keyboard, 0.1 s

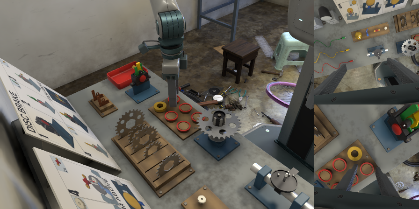R 12 560 678, 0 100 0, 14 0 99, 57. L 253 267 236, 0 100 0, -50 0 87, 128. Base. Camera 1430, -5 66 75, 100 8 0

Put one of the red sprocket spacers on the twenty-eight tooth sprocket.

R> x24
